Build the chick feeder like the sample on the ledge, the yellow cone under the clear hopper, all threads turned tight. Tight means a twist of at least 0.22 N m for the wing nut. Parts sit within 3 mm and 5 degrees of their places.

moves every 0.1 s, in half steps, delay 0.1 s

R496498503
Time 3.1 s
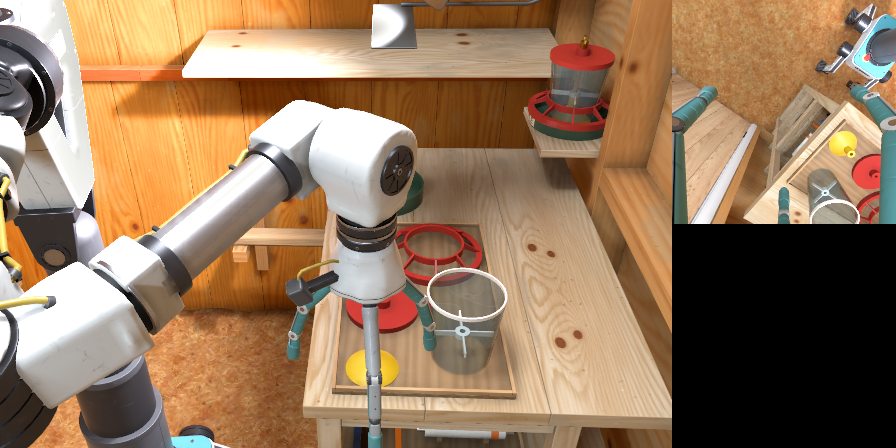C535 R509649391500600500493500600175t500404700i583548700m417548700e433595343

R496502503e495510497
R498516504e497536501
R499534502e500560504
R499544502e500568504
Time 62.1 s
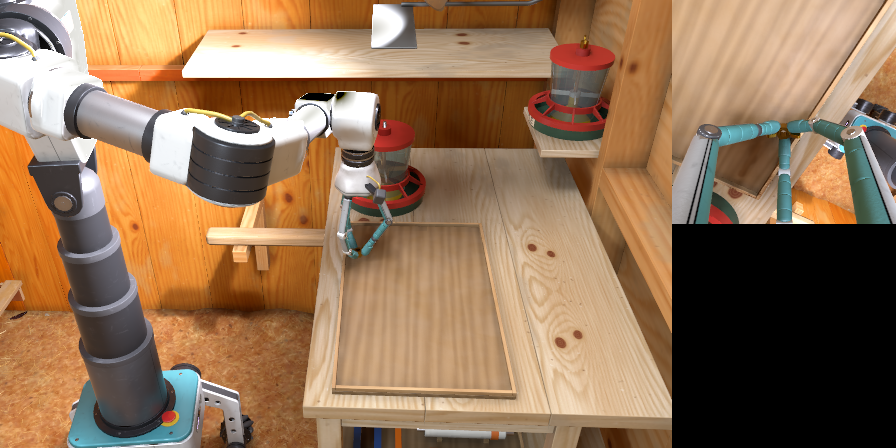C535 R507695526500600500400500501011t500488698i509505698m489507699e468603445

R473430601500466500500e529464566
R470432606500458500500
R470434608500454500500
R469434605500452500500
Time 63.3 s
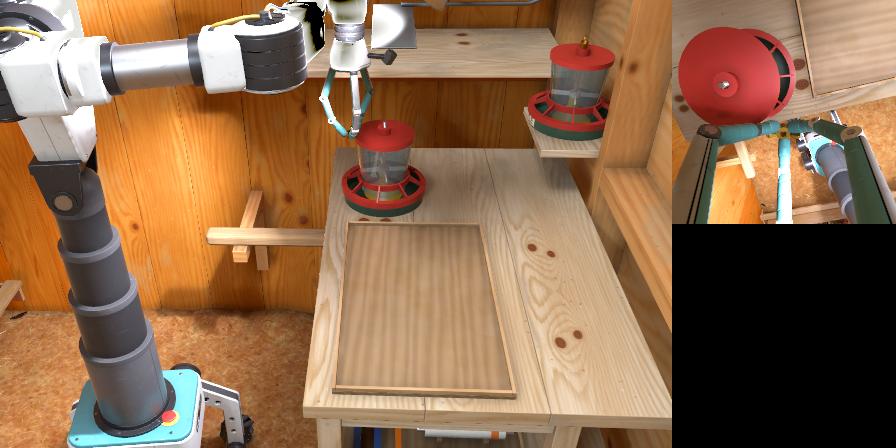C535 R511658579500600500436500424011t500488698i509505698m489507699e476585492

R582472564500466500500i483489492m519486491
R568490548501478498500
R549502532501488498500
R526504515
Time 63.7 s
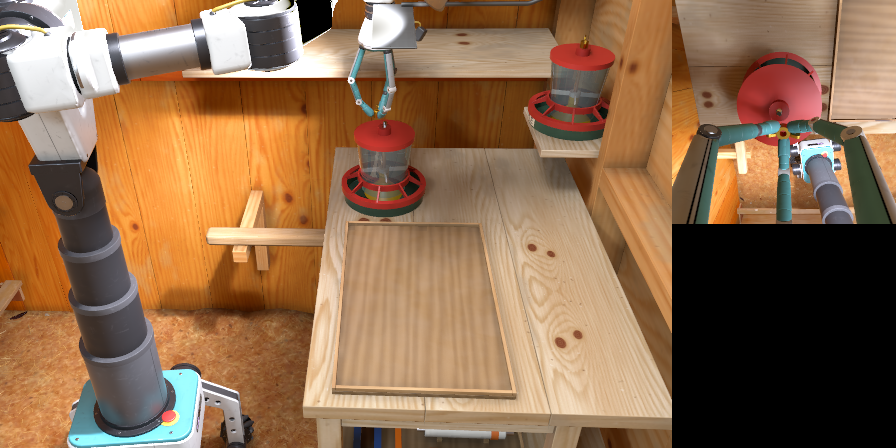C535 R523657587499600500446499416011t500488699i509505698m489506699e473585509

hold
hold
hold
R499504497
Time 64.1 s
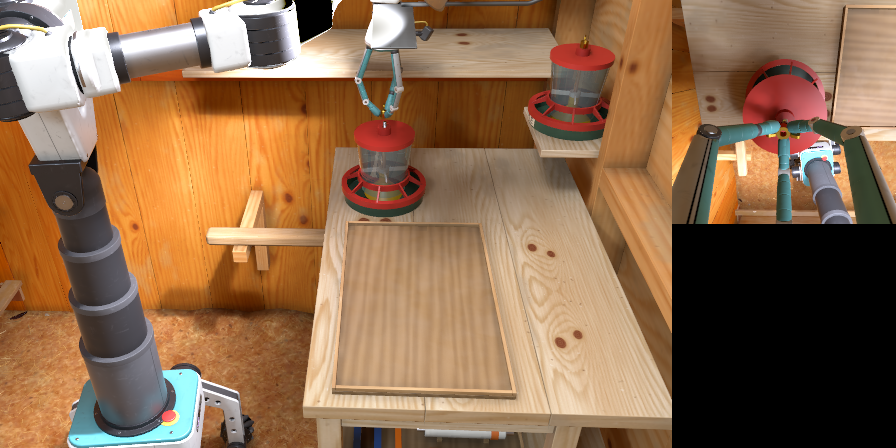C535 R524657587500600500447500415011t500488699i509505698m489506699e472586511

R502510496
R502512496e500504504
R500512500e500504504
R497510501e500504504
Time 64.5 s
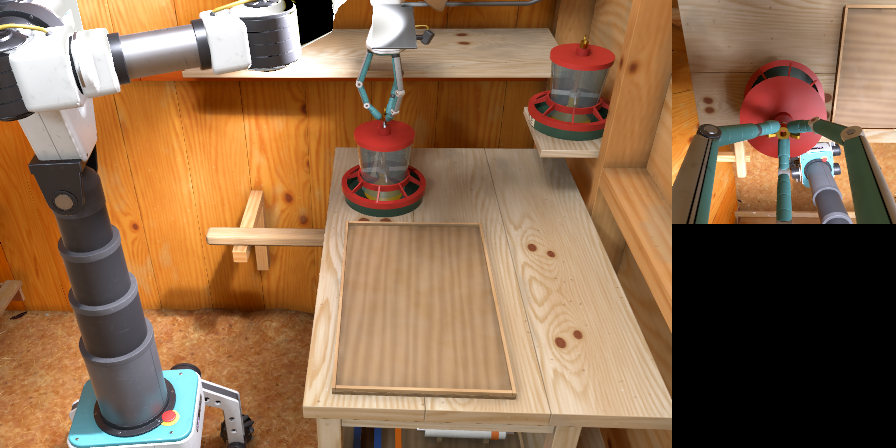C535 R525659587500600500447500415011t500488699i509505698m489506699e472586510

R496510503e500506504
R497504501
hold
hold
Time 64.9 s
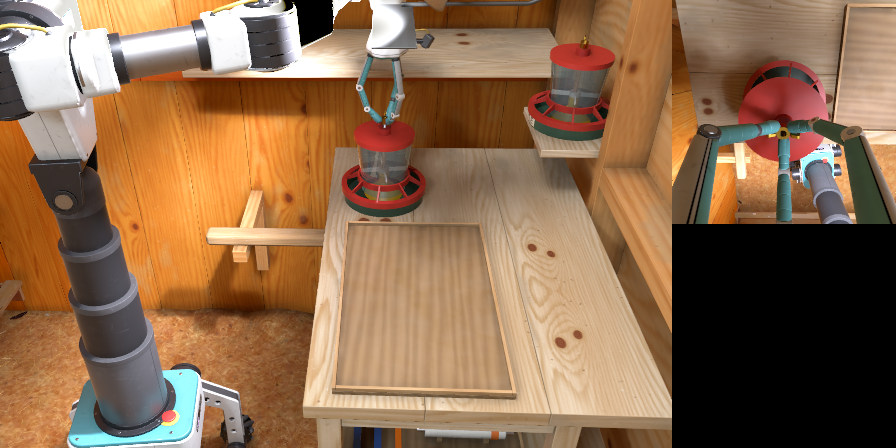C535 R525661587500600500447500415011t500488699i509505698m489506699e472587510

R497502501
R497504501
R497504501
R497502501500504500500
R497502501500524500500
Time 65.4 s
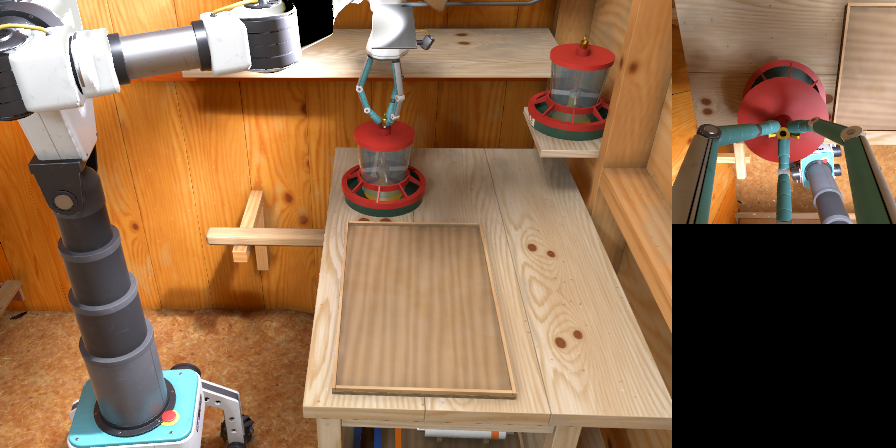C535 R525662587500600500446500416011t500488699i509505698m489506699e473587510

R497500501500550500500
R497500501498586499500
R496500500498616499500e499496502
R495500502498634499500m519485491
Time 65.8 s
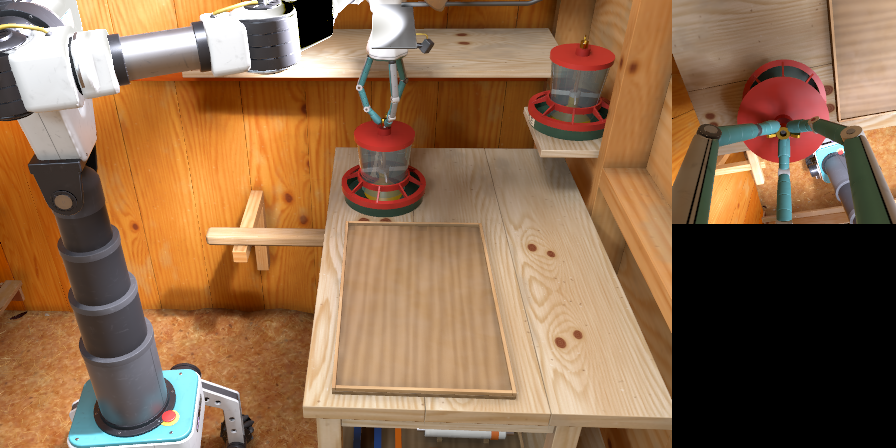C535 R525662587500600500419500441011t500488699i509505698m489506699e473588510

R495500502500640500500
R495500502500640500500e500498504
R495500502500642500500
R495498502500642500500e499492506
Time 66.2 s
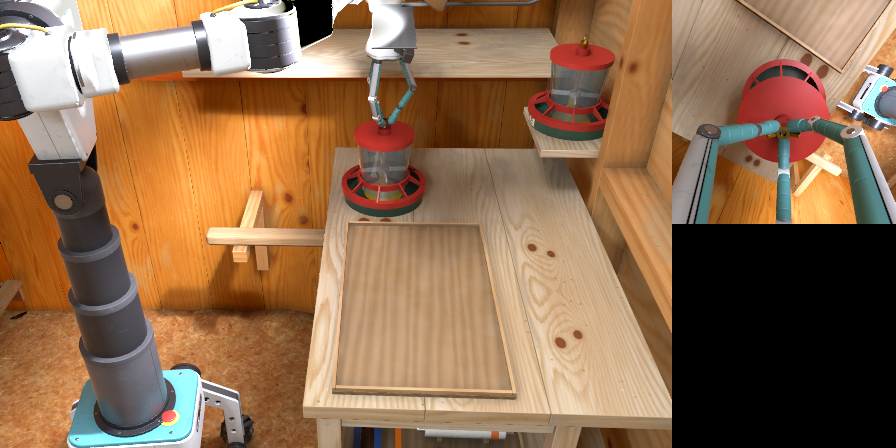C535 R524662587500600500406500534011t500488699i510504698m489506699e473587510

R496500503500642500500
R496500503500642500500
R495500504500642500500e496496507
R495500504500642500500
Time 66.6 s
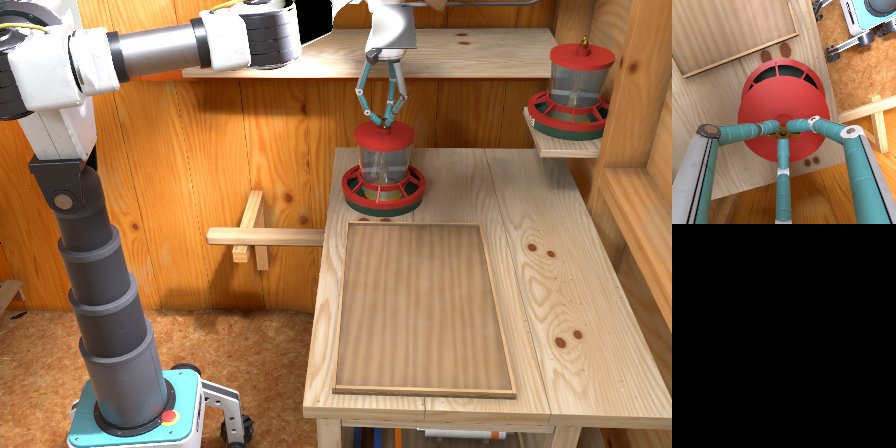C535 R524662587500600500457500590011t500488699i510504698m489505699e473586510

R495500504500642500500
R495498504500642500500e498496513
R497500505500642500500
R497500505500642500500e495490511
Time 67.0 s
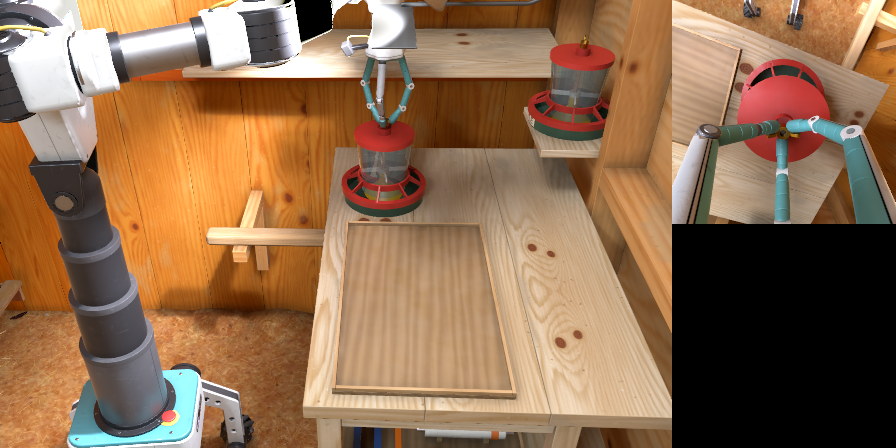C535 R524662587500600500544500590011t500488699i510504698m488504699e472584511

R498500504500642500500i482491492m520489491
R498498504500640500500
R498500504500640500500e496498507
R498500504500642500500
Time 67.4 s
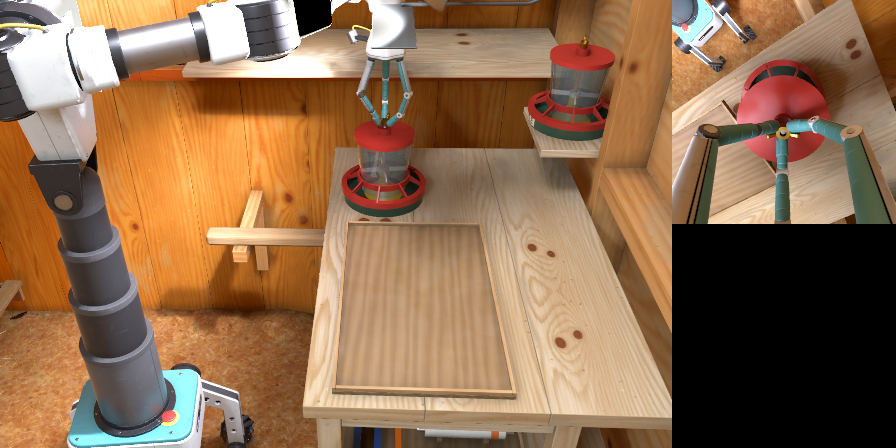C535 R524662587500600500599500512011t500488699i510504698m488504699e472583512

R499500502500642500500e495492504
R499500502501642498500
R499498502501642498500e498488504
R500498500500642500500m521489491
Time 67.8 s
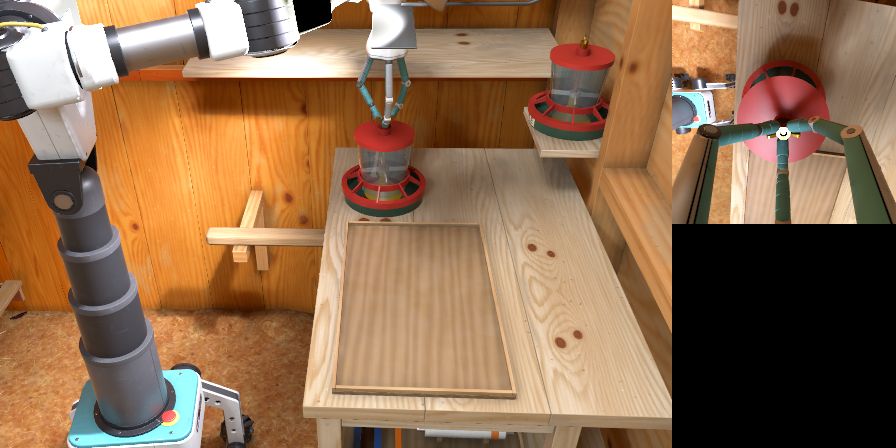C535 R525662587500600500572500430011t500488698i510505698m488505699e471581512

R500500500500640500500
R500500500500628500500e496490503
R500500500501608498500
R500498500500568500500
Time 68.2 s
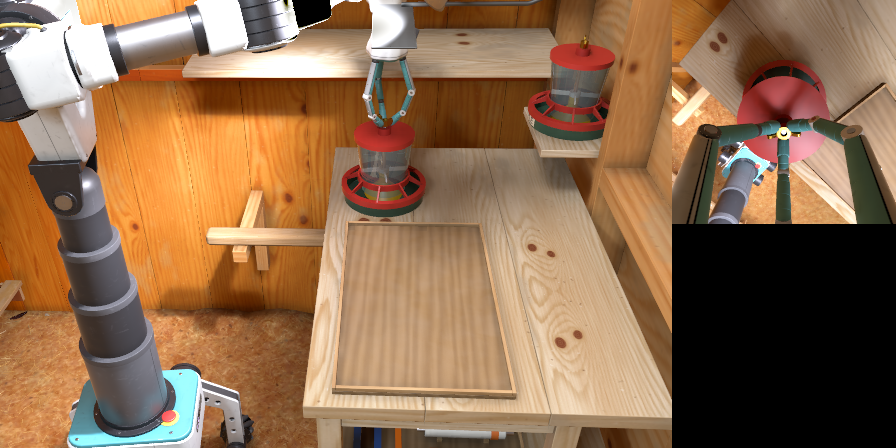C535 R525662587500600500507500400011t500488698i510504698m489506699e471579512

R500500500500532500500
hold
hold
Rt499513496i480491492
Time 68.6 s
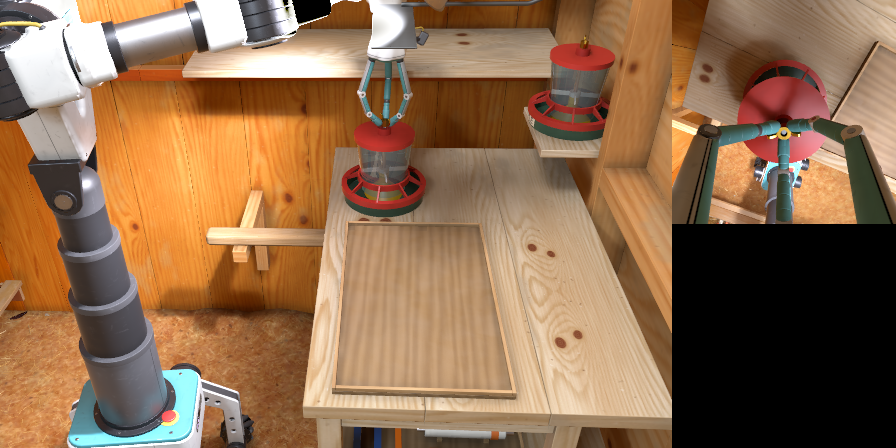C535 R525662587500600500485500401011t500488698i510504698m489506699e471579512

Rt500510496i485494494m516491493
R500500500498498499500t500503499i495498498m505497498
R500496500498496499500t500499500i501500500m499500500
R499484502500494500500t500499500i501501500m499501500
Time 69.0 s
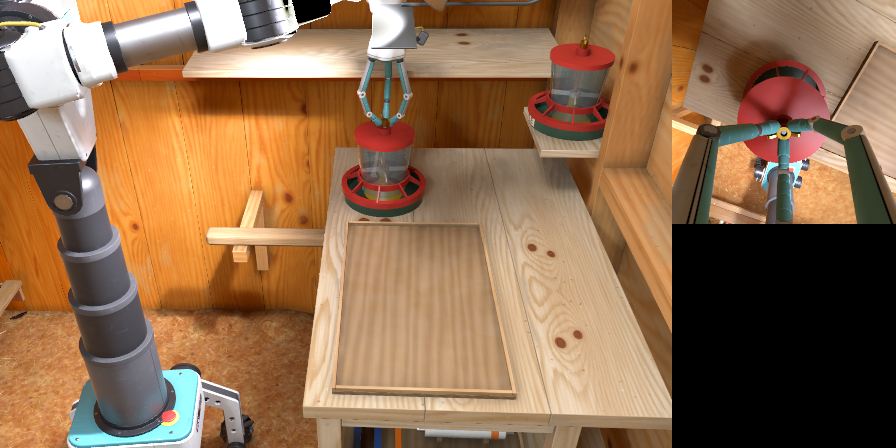C535 R525662587500600500486500401012t500487698i511505698m488506699e471579513

R497470501500490500500t500499500i502501500m499501500
R497462501500476500500t500498500i502501500m499501500
R496464500500456500500t500495500i505503500m497502499
R496476503501422498500t500495501i505504501m496502500e500494504
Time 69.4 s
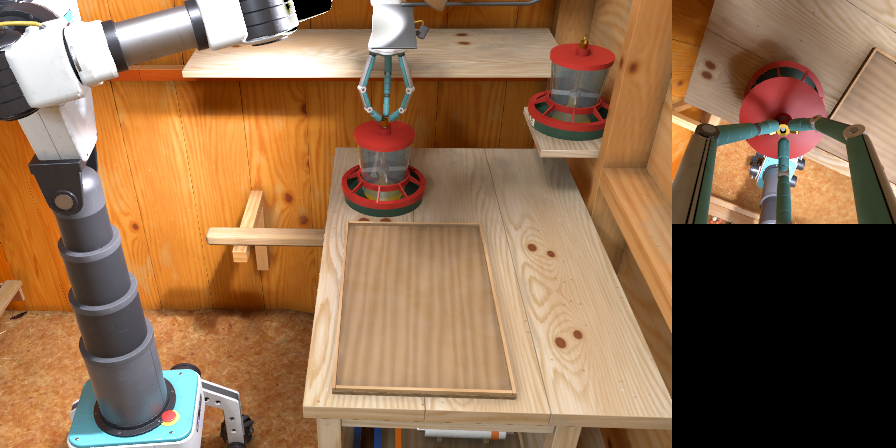C535 R525657587500600500500500400019t500484699i514507699m485508699e471577512

R498488504500394500500t500496501
R497496505500376500500m498501501
R495498504500370500500t500498500i501501500
R495498504500368500500e499514502
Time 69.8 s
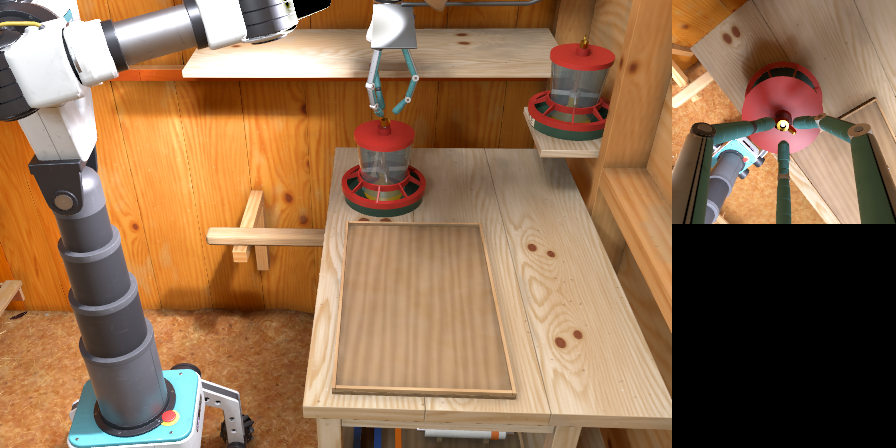C535 R525655588500600500566500425027t500480700i518510699m482510700e471578512

R495498502500368500500
R496498503500366500500
R496498503500366500500e499510506
R499498502500368500500
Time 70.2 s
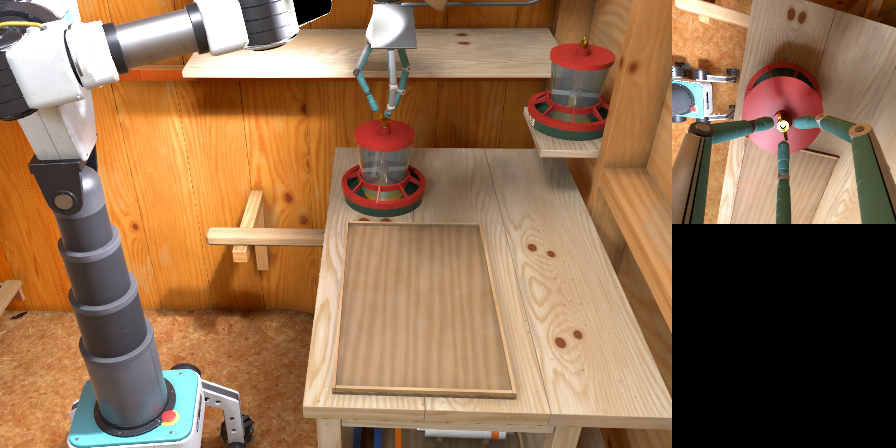C535 R525655588500600500600500499029t500479699i518510699m482510700e471580512

R499498502500368500500
R498498504500368500500e498514508
R497500505500366500500
R497498505500366500500e495506509
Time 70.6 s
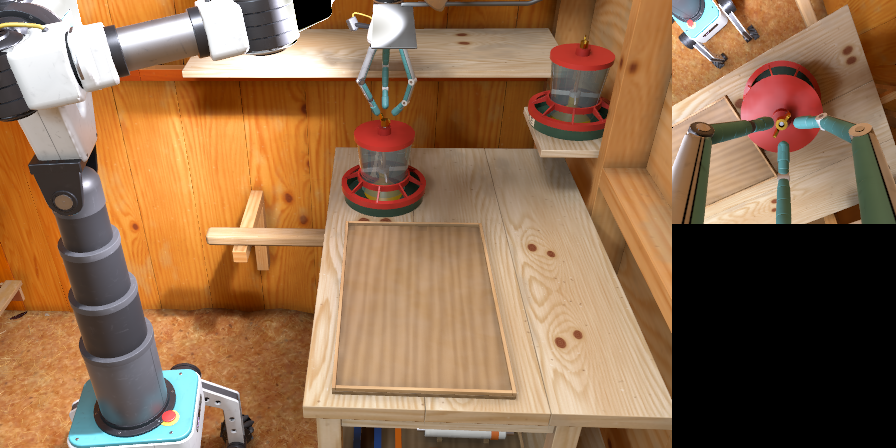C535 R525655588500600500568500573029t500479699i518510699m482510700e471582513

R498498504500368500500
R498498504500368500500
R498498504500368500500e497508510
R495498504500366500500
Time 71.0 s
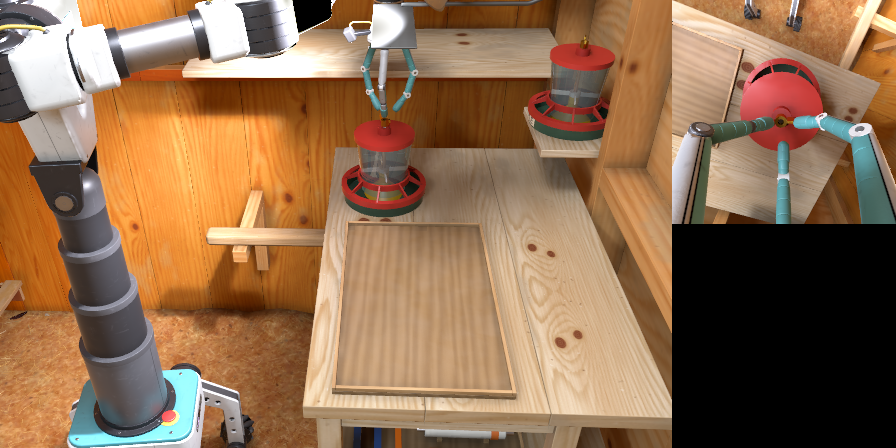C535 R525655588499600500502500600029t500479699i518510699m482510700e471583513

R497498505501368498500
R497500505501368498500e499510506
R498498504500368500500
R498496504500366500500e495502509
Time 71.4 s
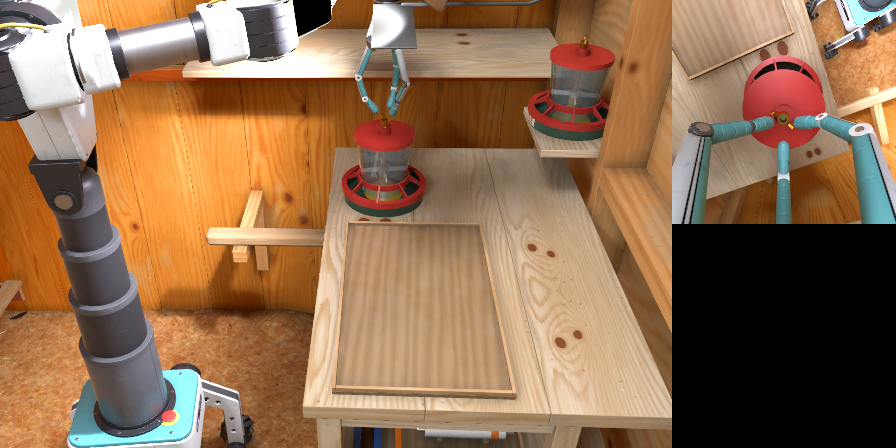C535 R525655589500600500420500560029t500479699i518510699m482510700e471584514

R498498504500366500500
R497498501501368498500
R497498501501368498500e501502507
R497498501500368500500
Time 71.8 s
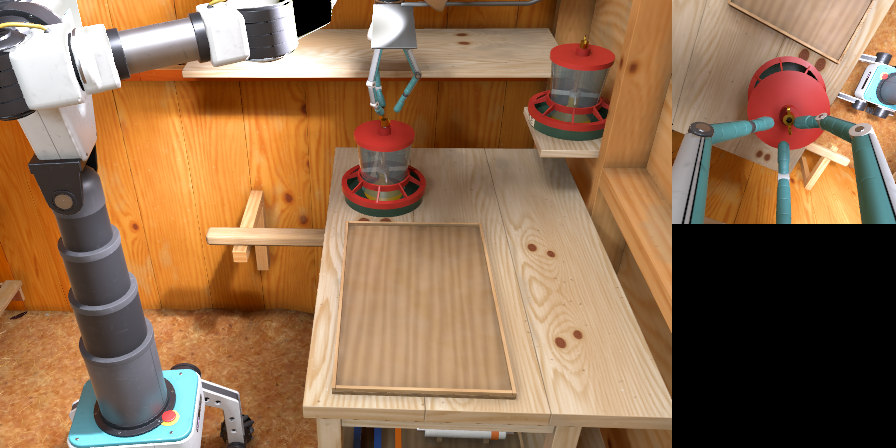C535 R525655589500600500400500492029t500479699i518510699m482510700e471585514

R496498503498370499500
R496500503500380500500
R497506501500398500500e501506503
R497516501500436500500
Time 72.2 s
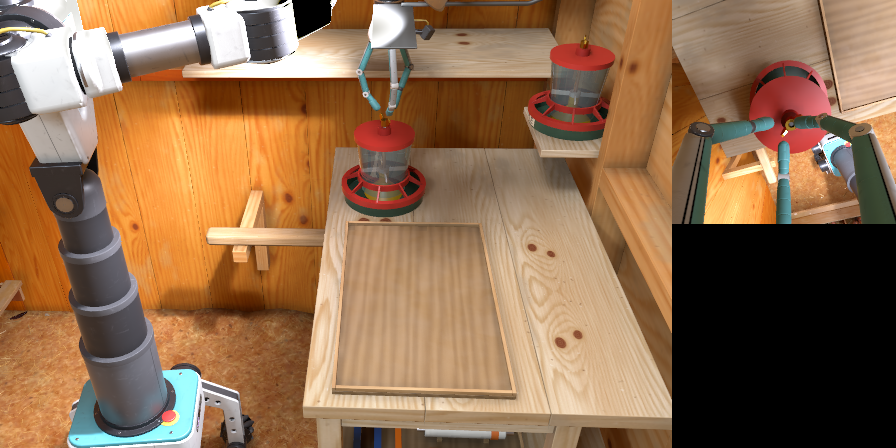C535 R525656589500600500442500419029t500479699i518510699m482510700e471586515

R497524501501476498500
R498526499500526500500
R502514496500568500500
R505504496500604500500e498504504
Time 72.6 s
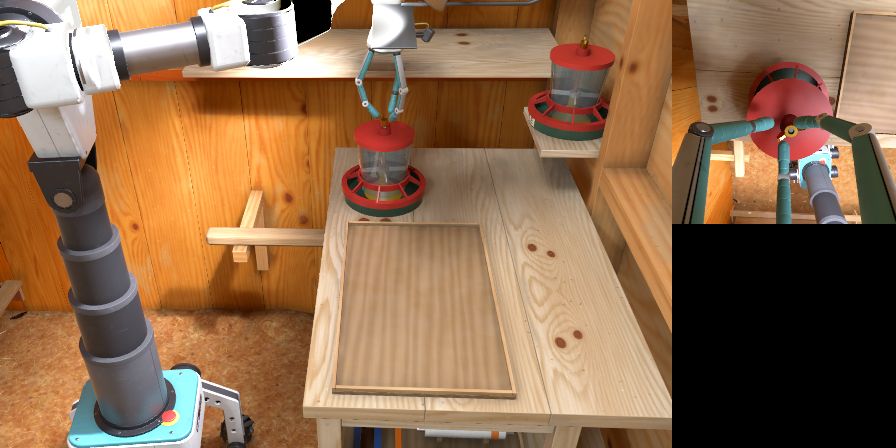C535 R526660589500600500442500418029t500479699i518510699m482510700e471588514

R504500493500626500500
R501498489500638500500i499502500
R498500490500640500500e505496491
R497500489498642499500i499503500e505494491
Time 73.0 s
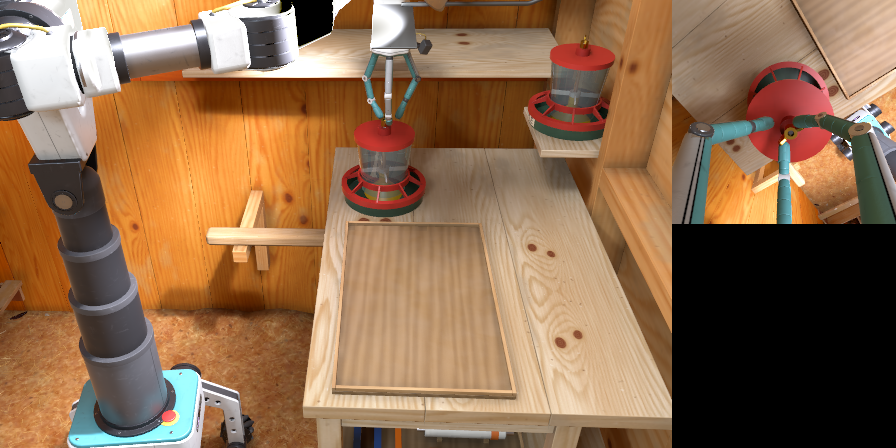C535 R527660588500600500402500483029t500479699i519508699m481511700e472588512

R494498490498642499500i499504501e505494491
R491498491500642500500m501499499e504496488
R488498492500642500500i499504501e504496488
R487498495500642500500e503498490
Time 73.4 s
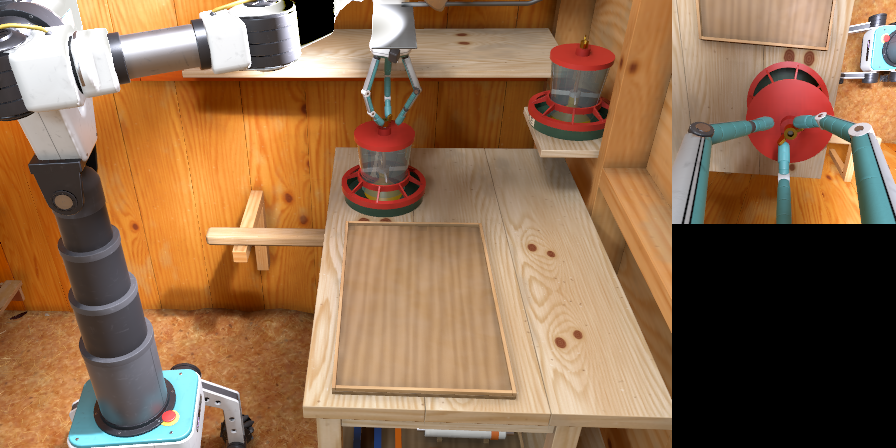C535 R526660585500600500425500566029t500479699i518510700m481511700e473586509

R486498497500642500500e502494492
R485498499500642500500
R486498502500642500500
R486498506500642500500e498498499
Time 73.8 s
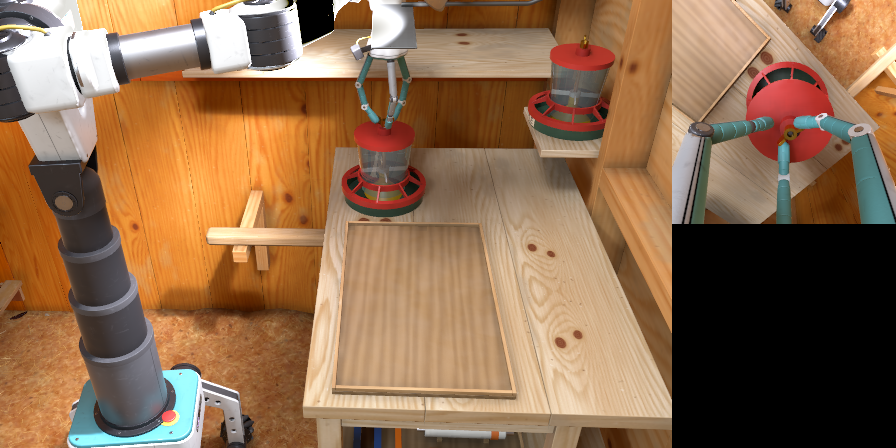C535 R524660585500600500504500600029t500479699i518511700m481511699e473585507

R487498507500642500500m502499500e498494504
R488498510500640500500e497490510
R490498511500640500500i500503500e496492512
R491498513500642500500e495494513
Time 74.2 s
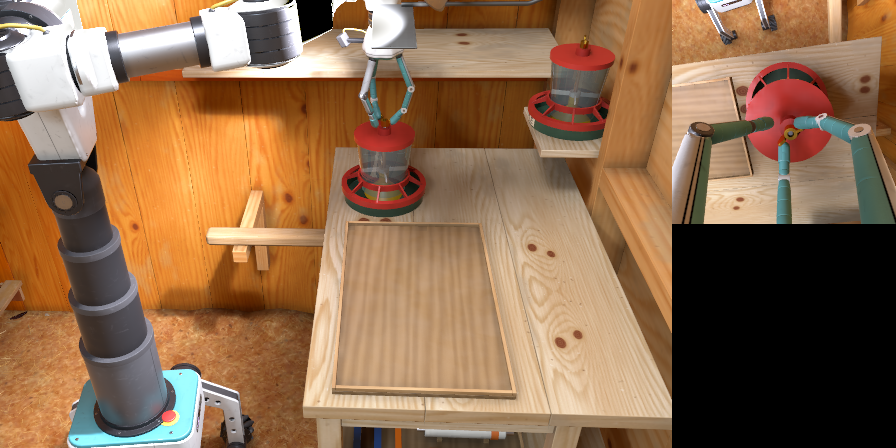C535 R522660586500600500586500551029t500479699i518511700m482511700e473583508

R494498512500642500500e496500516
R497500514500642500500e494500520
R500500513500642500500i500502499m502498499e493496519
R503498513500642500500i500501499e493496519
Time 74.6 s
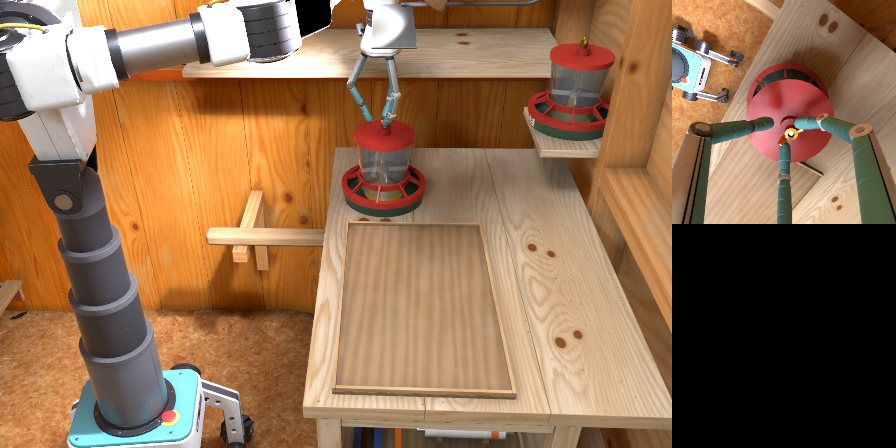C535 R522660588500600500597500476030t500479699i518511700m482512700e472582511

R505498512500642500500m502497499e492498521
R506498510500642500500m501497500e492496521
R508498506498638499500i499501501e490496520
R507498504498626499500e492496516
